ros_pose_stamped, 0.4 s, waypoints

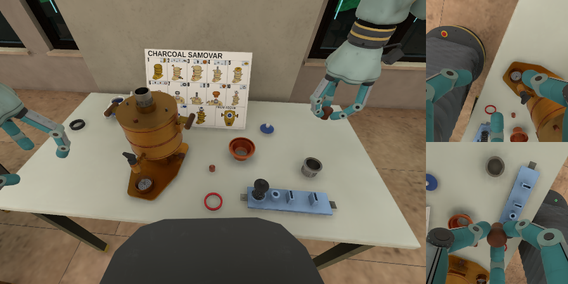R 451 -277 293, 0 0 -100, -96 29 0, 18, tips 0 -17 146, 15 9 146, -15 9 146. L 315 304 310, 0 1 -100, 70 72 0, 68, tips 0 42 146, 36 -21 146, -36 -21 147. Base. Camera 105 -6 571, 67 -1 -74, -2 -100 0
right_pose: {position: {x: 0.4509, y: -0.2771, z: 0.2926}, orientation: {x: 0.594, y: -0.804, z: -0.002, w: 0.001}}
right_gripper: {position: 0.0182}
right_thumb: {thumb_x: 0.0000, thumb_y: -0.0170, thumb_z: 0.1458}
right_index: {index_x: 0.0148, index_y: 0.0086, index_z: 0.1461}
right_middle: {middle_x: -0.0147, middle_y: 0.0090, middle_z: 0.1458}
left_pose: {position: {x: 0.3148, y: 0.3038, z: 0.3104}, orientation: {x: -0.377, y: -0.926, z: -0.003, w: 0.000}}
left_gripper: {position: 0.0676}
left_thumb: {thumb_x: 0.0000, thumb_y: 0.0416, thumb_z: 0.1460}
left_index: {index_x: 0.0363, index_y: -0.0211, index_z: 0.1462}
left_middle: {middle_x: -0.0362, middle_y: -0.0208, middle_z: 0.1465}
base: {forward: 0.0000, left: 0.0000, turn_left: 0.000}

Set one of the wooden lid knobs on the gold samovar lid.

right_pose: {position: {x: 0.4506, y: -0.2717, z: 0.2944}, orientation: {x: 0.594, y: -0.804, z: 0.000, w: 0.002}}
right_gripper: {position: 0.0035}
right_thumb: {thumb_x: 0.0000, thumb_y: -0.0052, thumb_z: 0.1399}
right_index: {index_x: -0.0004, index_y: -0.0006, index_z: 0.1371}
right_middle: {middle_x: 0.0003, middle_y: 0.0000, middle_z: 0.1378}
left_pose: {position: {x: 0.3144, y: 0.3092, z: 0.3090}, orientation: {x: -0.377, y: -0.926, z: 0.000, w: -0.001}}
left_gripper: {position: 0.0682}
left_thumb: {thumb_x: 0.0000, thumb_y: 0.0414, thumb_z: 0.1460}
left_index: {index_x: 0.0367, index_y: -0.0212, index_z: 0.1463}
left_middle: {middle_x: -0.0368, middle_y: -0.0209, middle_z: 0.1466}
base: {forward: -0.0131, left: 0.0329, turn_left: 0.178}
